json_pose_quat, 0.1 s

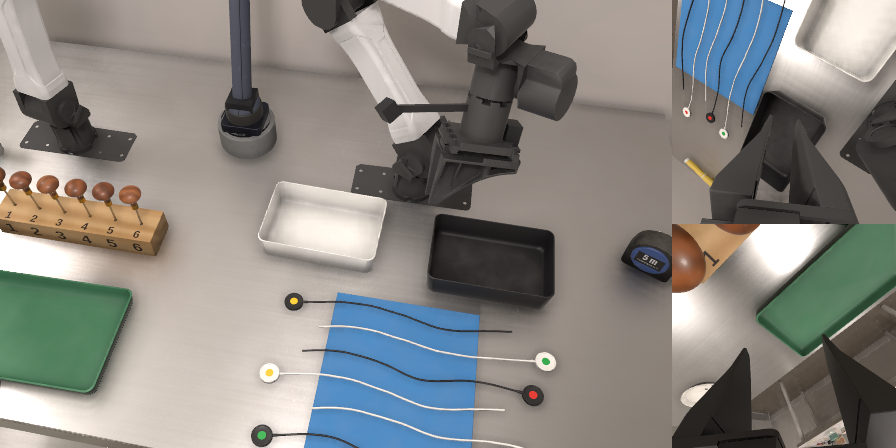R 341 -313 116, 36 17 -92, 38 87 31, 75. L 186 330 145, 42 -7 -90, -89 -20 -40, 24. Camera 748 304 814, -58 -11 -81, -18 98 -1
{"right": {"position": [0.341, -0.313, 0.116], "rotation": [0.158, 0.219, 0.955, 0.123], "gripper": 0.075}, "left": {"position": [0.186, 0.330, 0.145], "rotation": [0.111, -0.751, 0.622, -0.189], "gripper": 0.024}}

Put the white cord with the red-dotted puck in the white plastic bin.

{"left": {"position": [0.216, 0.332, 0.138], "rotation": [0.130, -0.637, 0.737, -0.185]}}
